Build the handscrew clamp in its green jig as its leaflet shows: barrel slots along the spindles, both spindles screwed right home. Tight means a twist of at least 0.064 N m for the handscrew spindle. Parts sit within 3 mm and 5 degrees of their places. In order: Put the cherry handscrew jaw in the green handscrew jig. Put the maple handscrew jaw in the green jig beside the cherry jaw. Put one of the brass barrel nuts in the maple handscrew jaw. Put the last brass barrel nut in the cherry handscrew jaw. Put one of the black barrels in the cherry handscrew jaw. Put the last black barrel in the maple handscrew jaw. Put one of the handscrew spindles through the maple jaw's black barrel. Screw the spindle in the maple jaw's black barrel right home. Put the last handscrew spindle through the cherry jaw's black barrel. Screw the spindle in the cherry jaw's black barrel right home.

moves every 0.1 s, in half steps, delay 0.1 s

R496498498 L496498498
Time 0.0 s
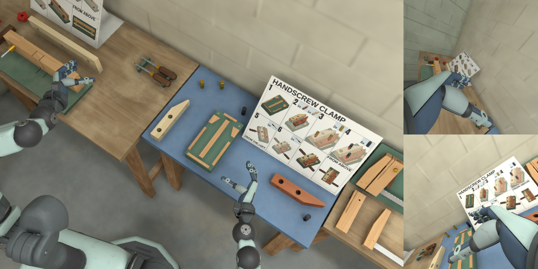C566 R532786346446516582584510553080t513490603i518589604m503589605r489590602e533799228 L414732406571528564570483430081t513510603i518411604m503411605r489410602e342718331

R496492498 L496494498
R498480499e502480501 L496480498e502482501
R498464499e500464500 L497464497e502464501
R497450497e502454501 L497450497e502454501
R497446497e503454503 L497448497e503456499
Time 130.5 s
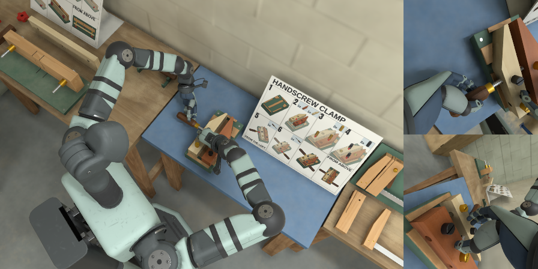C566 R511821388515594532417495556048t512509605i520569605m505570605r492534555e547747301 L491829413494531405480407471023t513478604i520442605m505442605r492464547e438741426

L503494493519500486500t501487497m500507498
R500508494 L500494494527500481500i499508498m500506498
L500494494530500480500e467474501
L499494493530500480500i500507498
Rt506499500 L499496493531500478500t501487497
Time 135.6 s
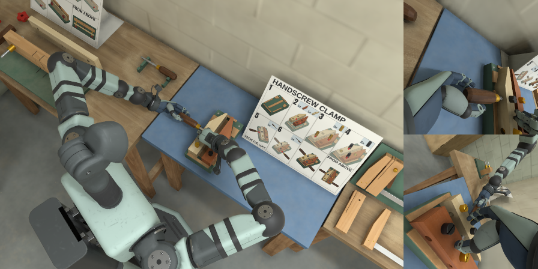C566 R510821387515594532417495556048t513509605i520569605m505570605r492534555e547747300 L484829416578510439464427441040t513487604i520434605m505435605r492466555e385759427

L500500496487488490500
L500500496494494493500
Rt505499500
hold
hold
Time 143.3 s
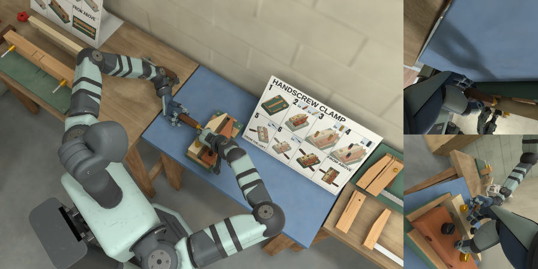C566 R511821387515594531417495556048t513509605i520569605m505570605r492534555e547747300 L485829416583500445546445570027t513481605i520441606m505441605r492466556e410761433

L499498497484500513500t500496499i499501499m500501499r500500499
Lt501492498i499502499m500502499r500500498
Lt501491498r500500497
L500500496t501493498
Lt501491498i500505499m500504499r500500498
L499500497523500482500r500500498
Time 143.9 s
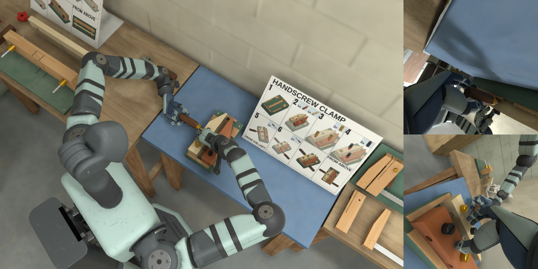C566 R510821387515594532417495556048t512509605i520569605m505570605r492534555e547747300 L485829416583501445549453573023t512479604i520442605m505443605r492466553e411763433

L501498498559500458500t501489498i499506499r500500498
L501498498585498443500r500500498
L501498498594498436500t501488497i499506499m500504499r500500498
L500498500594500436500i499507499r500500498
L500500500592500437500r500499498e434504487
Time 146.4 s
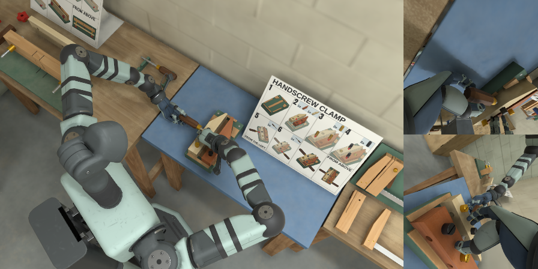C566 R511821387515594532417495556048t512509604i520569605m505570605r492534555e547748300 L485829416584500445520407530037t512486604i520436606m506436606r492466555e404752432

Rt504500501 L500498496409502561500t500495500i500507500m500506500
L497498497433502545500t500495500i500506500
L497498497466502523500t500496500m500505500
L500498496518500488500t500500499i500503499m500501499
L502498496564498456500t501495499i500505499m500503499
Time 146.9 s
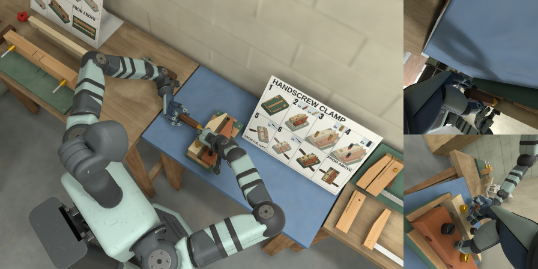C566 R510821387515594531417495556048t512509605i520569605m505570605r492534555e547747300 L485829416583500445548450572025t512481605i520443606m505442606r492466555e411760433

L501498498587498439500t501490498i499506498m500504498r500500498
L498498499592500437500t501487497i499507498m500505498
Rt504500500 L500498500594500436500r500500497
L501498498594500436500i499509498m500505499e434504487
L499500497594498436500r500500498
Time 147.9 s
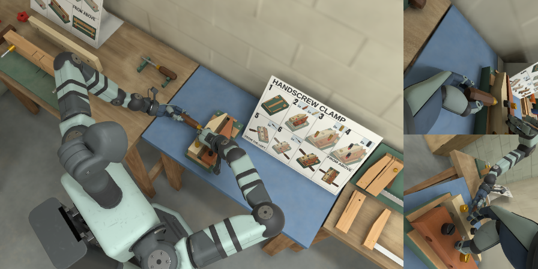C566 R510821387515594532417495556048t512509604i520569605m505570605r492534555e547748300 L485829416583501445456441432023t512479604i520444606m506444605r492466550e394764430

L500498494571500450500t501493499i499505499m500503499
L499498493544500469500t500499500i500501500m500501500r500500501
L500498494502500496500t500501500i500499500m500499500e501510498
L502500496455500529500e463458500
L501498498424502552500t500501500i500499500m500499500
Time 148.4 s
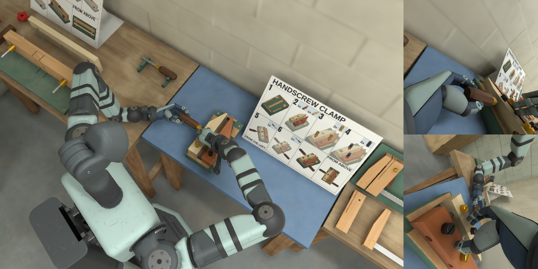C566 R510821387515594531417495556048t513509604i520569605m505570605r492534555e547748300 L485829416584500445446480418025t512480604i521442606m506442605r492466550e398771430

L501498498412502560500t501501500m500498500
Re503508499 L499500497411500562500t501504500i500495500m500495500e455440488
L498500499412500565500t500505500i499493499m500494499r500500503
L500498500408502568500t500503500m500496500r500500504
L500500500407502567500i499497499r500500504
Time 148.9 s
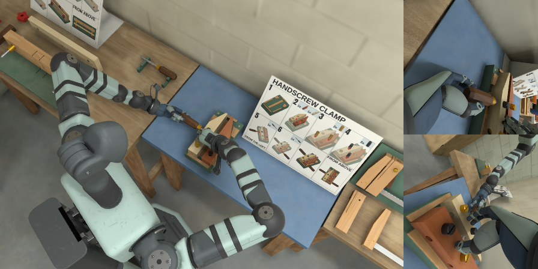C566 R510821387515594532417495556048t512509604i520569605m505570605r492534555e547748300 L485829415583499445478408469035t512484604i520437606m506437605r492466551e390755429

L500500500407502567500r500500503
L500500500407502565500i500501500
L501498498408502563500t500497500i500502500m500502500
L500498496407502565500t500495500i500504500m500505500
L500500496417502558500i500504500
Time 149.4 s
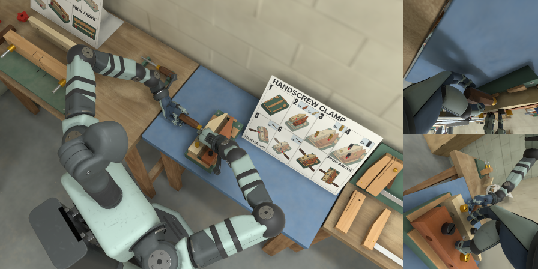C566 R511821387515594532417495556048t512509604i520569605m505570605r492534555e547748300 L485829416584500445534421551034t512484604i520437605m506437605r492466555e408757432

L500500496445502538500t500496500i500504500m500505500
L497498497485500509500t500497500i500504500m500504500
L500498496537500474500t500502500i500504500
L501498498576498448500t501500500i500499500m500501500
L501498498592498437500t501495499i500500499m500502499
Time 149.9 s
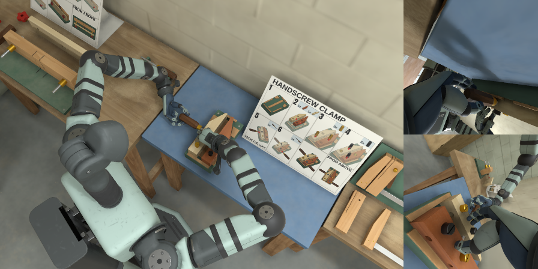C566 R510821387515594532417495556048t513509604i520569605m505570605r492534555e547748300 L485829415583500445541432561026t512481604i520443605m506443605r492466555e408756432

L498498499594500436500t501490498i500502499m499504498r500500498e437464489
Re498502504 L498500499594500438500t501487497i500505499m499506497
L501500498594498438500t500489498m500506498r500500497
L501500498592498437500
L501500498592500437500i499505500r500500498
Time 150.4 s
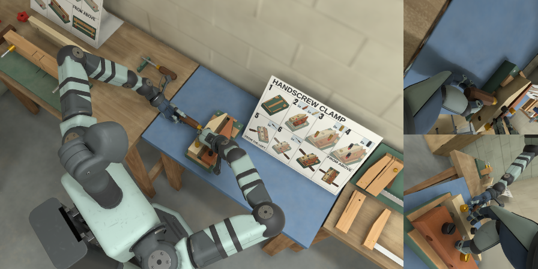C566 R510821387515594532417495556048t512509604i520569605m505570605r492534555e547747300 L485829415583500445487403481023t513478604i520442605m505444605r492466553e391754429

Rt504500501 L501500498591500439500i499505499r500500498
L501498498589500438500t500489497i499506499m500506498r500500498
L502498496589500438500
L502498496584498440500t500491498i499504499m500505499r500500499
L500498494557498457500t500497500i500501500m500502500
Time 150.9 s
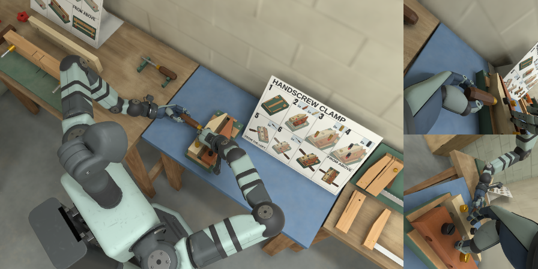C566 R510821387515594532417495556048t512509605i520569605m505570605r492534555e547747300 L485829416583501445448467421022t513478604i520443605m506444605r492466550e399771430

L500498494529500478500t500501500i500499500m500499500r500500501
hold
Lt500501500i500499500
Rt504500500 Lt500501500m500499500
Lt500503500i500497500m500497500
Lt500505500i500495500m500494500r500500501
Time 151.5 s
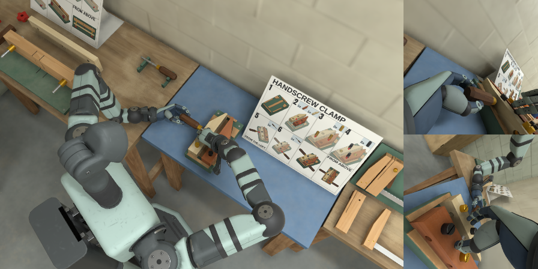C566 R510821387516594532417495556048t513509605i520569605m505570605r492534555e547747300 L485829415584500445445491417027t513480604i520440605m505441605r492466551e402776430

Rt503500500 Lt500505500m500494500r500500503
Li500498500m500496500r500500504
Lm500499500
Rt503500500
L499498497m500501500r500500501
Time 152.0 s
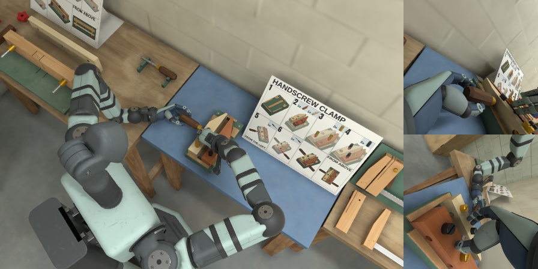C566 R511821387515594532417495556048t512509605i520569605m505570605r492534555e547747300 L485829415583500445445491417037t512485604i520436605m506435605r492466555e402776430

L501498498481500514500
L502498501447500538500
L499498502423500554500e434420496
L498498499413500561500
L497500497411502562500
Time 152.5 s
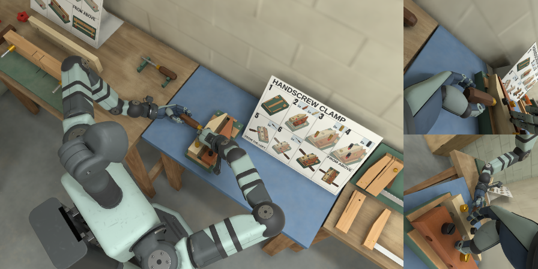C566 R510821387515594532417495556048t512509604i520569605m505570605r492534555e547747300 L486829415583499445457436436036t512485604i520436605m506436605r492466555e391762429

L498500499410502564500
Rt504500500 L500502500409502566500
L500500500408502568500
L500500500409502566500
L503498499407502565500
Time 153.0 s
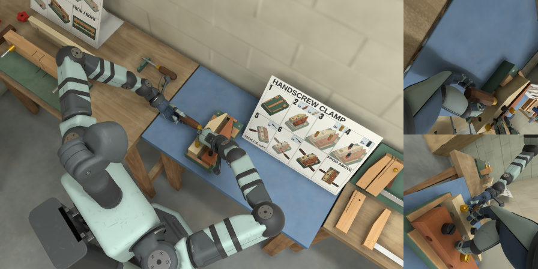C566 R511821387515594532417495556048t512509604i520569605m505570605r492534555e547747300 L485829415583500445509401514036t512485604i520436605m506436605r492466555e398751431

L502500496407502565500t500497500i500503500m500503500
L502500496407502565500t500495500i500505500m500505500
L500498496420502555500i500505500m500505500
L497498497450502535500t500496500i500505500m500505500
L497498497491500505500t500496500i500505500m500504500
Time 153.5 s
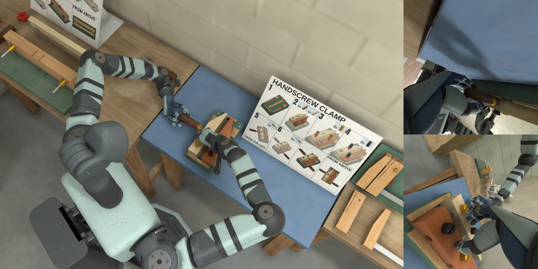C566 R511821387515594531417495556048t512509604i520569605m505570605r492534555e547747300 L485829416583501445548450572027t512481604i520441605m505441605r492466555e411762433

L500498496541498470500t500498500i500501500m500501500
Rt504500501 L501498498577498446500t501494499i499501499m500502499r500500499
L501498498594500438500t501491498i499502499m500503499r500500497
L499500497594500438500t501491498i499504499m500504498
L498500499594500436500t500490497i500505499m500504498e436492488
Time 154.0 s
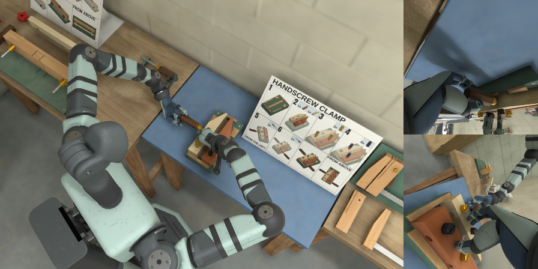C566 R511821387515594532417495556048t512509605i520569605m505570605r492534555e547747300 L486829415583500445515404523024t513479604i520442605m505443605r492466553e402750431

L501500498594498436500m500504498r500500498
L501500498592498437500t500488497i500507498m500506498r500500498
L501500498592500437500i499507499r500500498
L501500498592500437500r500500498
L501498498589498438500
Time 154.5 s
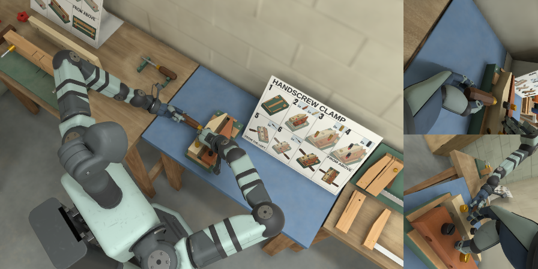C566 R510821387515594532417495556048t512509605i520569605m505570605r492534555e547747300 L486829415583500444462427443022t513479604i520443605m506444604r492466550e391759429

L502498496587498439500m499505499r500500498
L500498496581500441500t500491498i499505499m500504499
L499498493557500459500t500497500i500501500m500501500r500499500
Rt504500500 Lt501500500i500499500m501500500r500500501
L502498496476500516500t500501500m500499500
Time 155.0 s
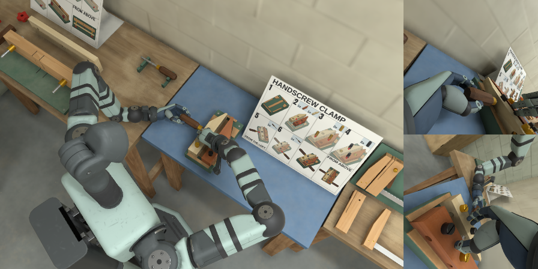C566 R511821387515594531417495556048t513509605i520569605m505570605r492534555e547747300 L485829415583500445445487417024t513479604i520442606m505443605r492466549e402775430

L503498499438500543500t500501500
L501498498420500555500t500501500i500499500m500499500
L498500499417500558500t501503500i500497500m500497500e451432492
L498500499413502561500t501505500i500494500m500494500r500500502
L498500499410502564500t500504500r500500504
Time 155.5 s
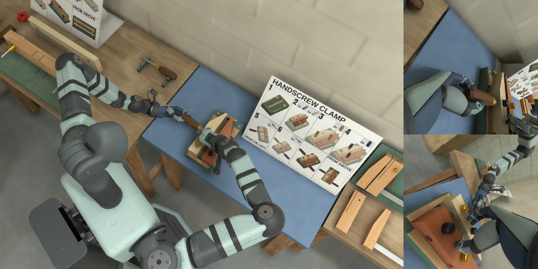C566 R510821387515594532417495556048t512509604i520569605m505570605r492534555e547747301 L486829415583499445467418452031t513483604i520439606m506439605r492466550e390757429

L500500500407502567500i500497500m500497500r500500504
Rt504500500 L500500500409500566500r500500504
L501500498407500565500
L502500496407502565500t500499500i500501500
L502498496408502563500t500495500i500505500m500504500
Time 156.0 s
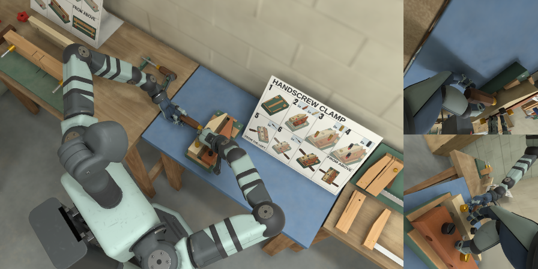C566 R511821387515594532417495556048t512509604i520569605m505570605r492534555e547747301 L486829415584500445523409536036t513485604i520436606m506436605r492466555e404752432

L500498496408502563500i500506500m500505500
L497500497426502551500t500495500i500506500m500505500
L497500497460502529500t500496500i500505500m500505500
L500498496507500494500t500499500i500501500m500501500
L502498496556500461500t501495499i500502499m500502499r500500499
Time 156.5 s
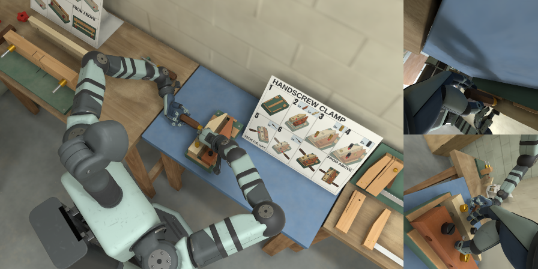C566 R511821387515594531417495556048t512509604i520569605m505570605r492534555e547747300 L486829415583500445547446570025t512481605i520443606m506442605r492466555e411761433

L501498498585500443500t501490498i499504499m500503499r500500497
L499498497594498438500t501489497i499505498
L499498497592498437500t501489497i499506498m500504498e437476489
L498500499592500437500r500500498
L498500499594500436500t500488497i499508498m500506498r500500498
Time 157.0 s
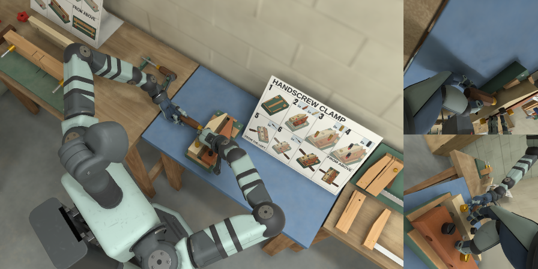C566 R511821387515594532417495556048t512509604i520569605m505570605r492534555e547748300 L486829415583500445500400500023t513479604i520443605m506443604r492466552e397750430

Rt504499501 L501500498594500438500r500500498
L501500498591500439500r500500498
L501500498587498437500
L501500498584498440500i499507499m499505499r500500498
L500498496586498441500
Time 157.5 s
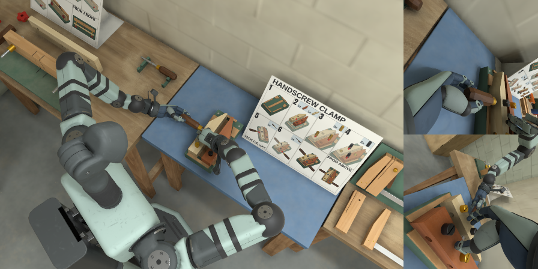C566 R510821387515594532417495556048t512509605i520569605m505570605r492534555e547748300 L486829415583500445454446430023t513479604i520444605m505443605r492466549e394763430

L500498496577500446500t500492498i500504499m500503499
L500500494548500464500t500498500i500501500m501501500r500500501
L500500496512500488500t500501500i500500499m501500500e506524496
L501500498465500522500i500499500m500499500
L501498498430500548500t500501500
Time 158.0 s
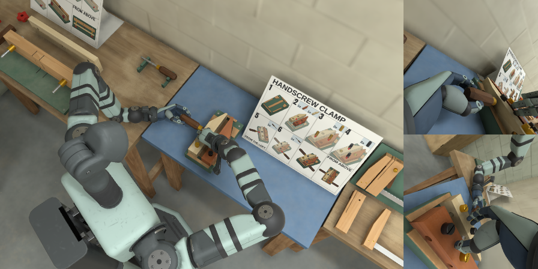C566 R510821387515594531417495556048t513509605i520569605m505570605r492534555e547747300 L486829415583500445447474419026t512481604i520442605m506443605r492466549e399772430

L499498497414502559500t500501500i500499500m500498500
Re500508500 L498500499411502562500t501503500i500496500m500496500e448434489
L498500499409502566500t500504500i500496500m500495500
Rt504500500 L499500497407500567500i499496500
L500500500409500566500i500498500m500498500r500500503
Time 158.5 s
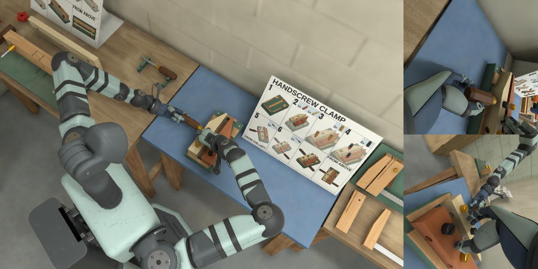C566 R510821387515594532417495556048t512509605i520569605m505570605r492534555e547747300 L486829415583499445482405474034t513484604i520438605m506437605r492466550e391755429

L502500501409502566500r500500504
L503498499407502565500i500499500r500500504
L501498498407502565500t500498500i500502500m500501500r500500504
L501498498408502563500t500495500i500505500m500505500
L500498496412502560500
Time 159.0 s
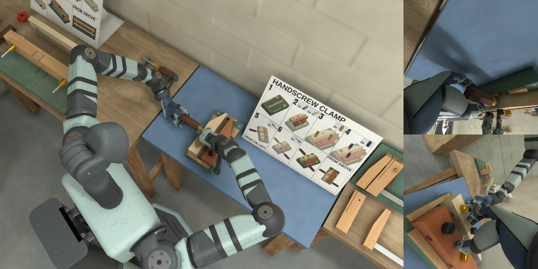C566 R511821387515594532417495556047t512509605i520569605m505570605r492534555e547747300 L486829415584500445536425555032t513483604i520439605m506438605r492466555e408756432

L498500495439502542500t500496500i500505500m500505500
Rt503499500 L497500497470502520500t500496500i500504500m500504500
L500498496491500507500t501498500i500501500m500501500
Lt501494499i499502499m500502499r500500498
Lt501491498i499502499m500502499
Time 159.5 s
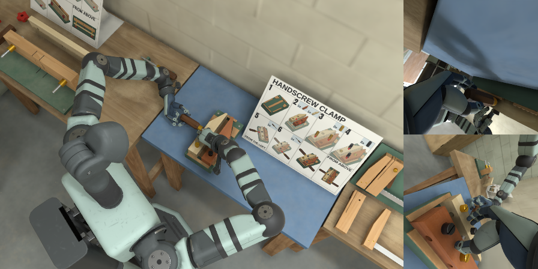C566 R510821387515594532417495556048t512509604i520569605m505570605r492534555e547747300 L486829415583500445549453574024t512480604i520443605m506443605r492466555e411764433

Lr500500497
L499498497506500496500t501490498i500505499m500504499
L499498497537500474500t501490498r500500498
L501498498573500451500r500500498
L501498498591498439500t501489498r500500498
L501500498592498437500t501488497i499506499m499505499r500500498e443462491
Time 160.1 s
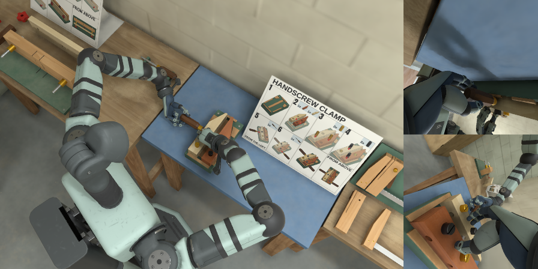C566 R510821387515594532417495556048t512509604i520569605m505570605r492534555e547747300 L486829415583500445533420550023t512479604i520443605m506443605r492466551e406753432

Rt504500500 L500500500592500437500r500500498
L500500500594500438500r500500498
L501500498594500436500m500505498r500499498
L501498498594500436500
L502498496592498437500
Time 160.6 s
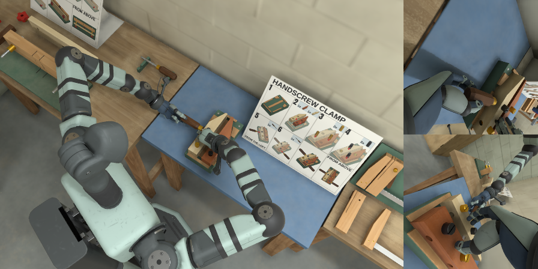C566 R510821387515594532417495556048t512509604i520569605m505570605r492534555e547747300 L486829415583500444478408469022t512479604i520443605m505444605r492466548e391756429

Rt504500501 L502500496589498438500
L502498496589500438500i499507498r499499499
L502498496589500438500t500490498i499506499m500504499
L500498494565498454500t500496499i500502499m500502499r500500499
L500498494530500476500t501500500i500499500m500499500r501501501
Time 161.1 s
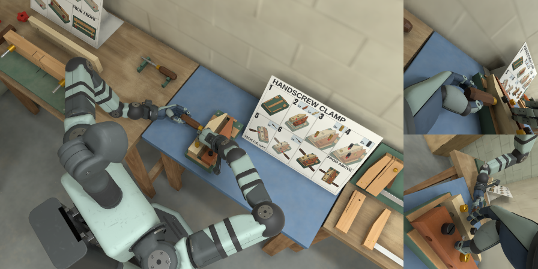C566 R511821387515594532417495556048t512509605i520569605m505570605r492534555e547747300 L486829415583501445446479418022t512478604i520443605m505444605r491464547e401774430

L502498496483502508500t500501500
L501498498440502540500t500501500
L501498498417500558500t500501500i500499500m500499500e436414497
L499500497413500561500t501502500i500498500m500498500
L498500499411500562500t501505500i500494500m500494500r500500501
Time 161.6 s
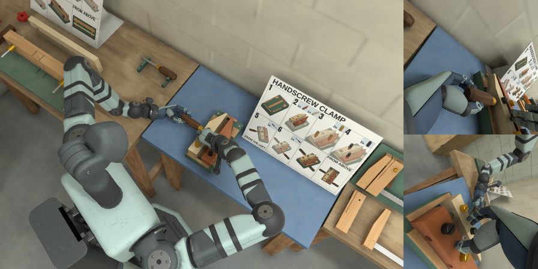C566 R510821387515594532417495556048t512509605i520569605m505570605r492534555e547747300 L486829415583499445456439434027t512481604i520441605m505441605r492466548e391761429

L498500499409502566500m500494500r500501504
L500500500408502568500r500501505
L500500500409502566500i500499500m500499500r499501505
L501500498407502565500r499500503
Rt504500500 L501498498407502565500t500499500r500500502
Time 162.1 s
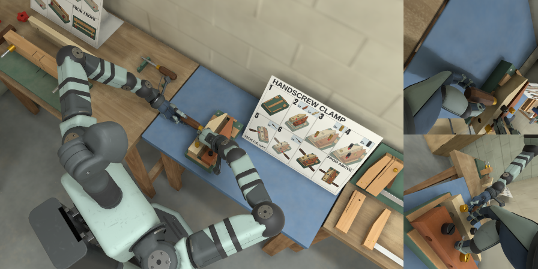C566 R511821387515594532417495556048t512509605i520569605m505570605r492534555e547747300 L486829415583500445506401510037t513485604i520436605m505436605r492467554e400751431

L501498498407502565500t500495500i500504500m500503500
L502498496407502565500i500505500m500505500
L500500496429502550500t500495500i500505500
L497500497460500527500t500496500i500505500m500505500
L500498496507500494500t500499500i500504500m500504500
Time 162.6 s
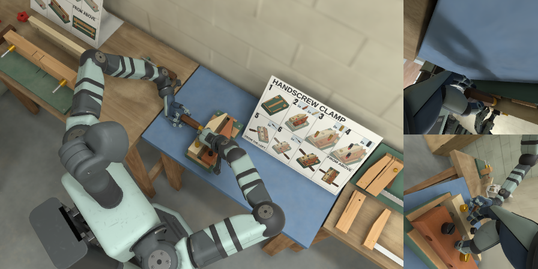C566 R511821387515594532417495556048t513509604i520569605m505570605r492534555e547747300 L486829415583501445548449571028t513481604i520441605m505440605r492467555e412763433

L500498496555500462500t500497499i500501499m500501499
L499496497585498443500t501492498i499502499m500501499r500499498
L498498499592498437500t501489498i499504499m500503499r500500497
Rt503500500 L498500499592500437500t500489498i499506499m500504499e441480490
L498500499594500438500r500500498
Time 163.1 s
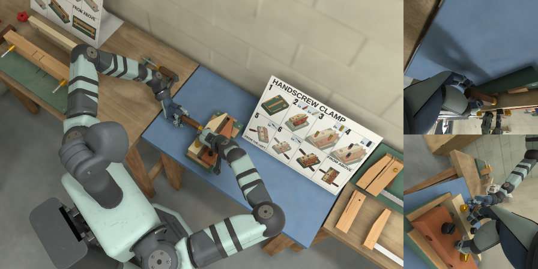C566 R511821387515594532417495556047t512509604i520569605m505570605r492534555e547747300 L486829415583500445517405527023t513478604i520442605m505443605r492466553e401751431

L499500497594500436500t500489497i500508498m500506498r500500498
L501500498594500436500r500500498
L501500498592498437500t500488497i499508498r500500498
L501498498590498436500m500505499r500500498
L502498496589500438500
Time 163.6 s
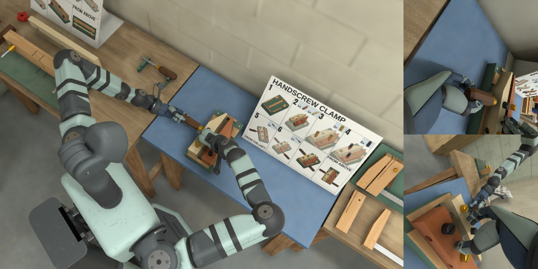C566 R510821387515594532417495556048t512509604i520569605m505570605r492534555e547747300 L486829415583500444464425445022t513478604i520443605m505444604r492466550e392760430

L502498496589500438500r500499498
L500498496575498447500t501493499i500504499m500503499r500500499
Rt504501501 L499498493545498465500t500499500i500501500m500500499r500500501
L500498496505500493500t500501500i500499500m500499500
L501498498456502527500
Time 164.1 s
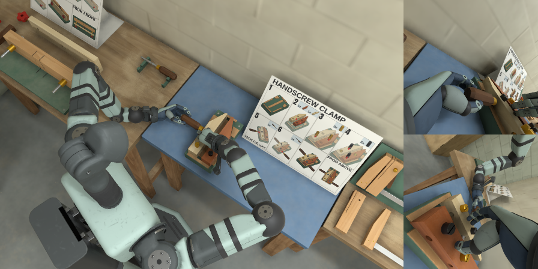C566 R511821387515594532417495556048t512509604i520569605m505570605r492534555e547747300 L486829415584501445446487417024t512479604i520442605m505443605r492466549e402774430

L501500498424502552500t500501500i500499500m500499500
L501500498413500561500t501501500i500498500
L498498499413500563500t501504500i500495500m500495500e461432490
L498500499409500566500t501505500m500495500r500500503
Rt504500500 L498500499409500566500t500504500m500495500r500500504
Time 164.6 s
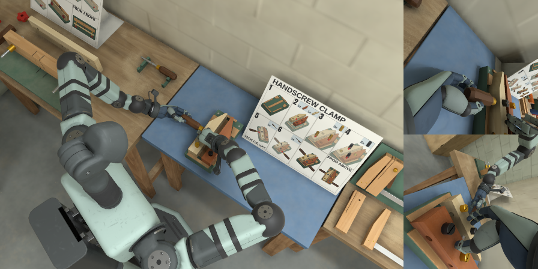C566 R511821387515594532417495556048t512509605i520569605m505570605r492534555e547747301 L486829414583499445468417454031t512482604i520439605m505439605r492466550e392755429

L500500500409502566500t500502500r500500504
L502500501407502565500i500499500r500500503
L501500498407502567500
L500498496407502565500t500497500i500502500m501502500r500500502
L502498496407502565500t500495500i500505500m501504500
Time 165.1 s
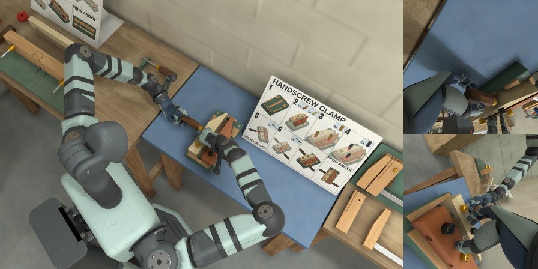C566 R511821387515594532417495556048t512509605i520569605m505570605r492534555e547747301 L486829415584500445524410537037t512485604i520436605m505436605r492466555e407753432

L500500496418502556500t500495500m500504500
L498500495446502536500t500495500i500505500m500504500
L497498497485500509500t500496500i500504500m500504500
Rt503500500 L499498497537498474500t500501500m500504500
L501498498576498448500t501497499i500501500m499500500r500500499
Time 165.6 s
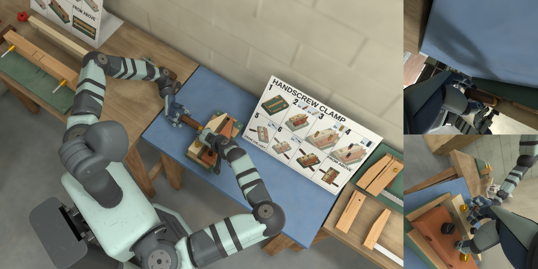C566 R511821387515594532417495556048t513509604i520569605m505570605r492534555e547747301 L486829415583500445546446570026t512480605i520443605m505442605r492466556e411759433

L501496498592500437500t501492498i499502499m500501499r500500498
L501498498592500437500t501487497i499504499m500503499r500500497e447462491
L499500497594500436500i499506498m500504498
L498500499594498438500i499507498m500505498r500500498
L501498498594498438500t500489497i499508498r500500498
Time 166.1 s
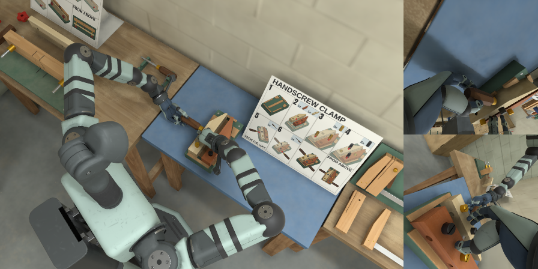C566 R511821387515594532417495556048t512509604i520569605m505570605r492534555e547747300 L487829414583499444498400499023t513478604i520442605m505442604r492466553e396751430

L501500498592500437500m500504499r500500498
L501500498592500437500r500500498
L501500498589498438500r500500498
Rt504500501 L502500496589498438500
L500500496584500440500t500491498i499505499m500503499r500500499
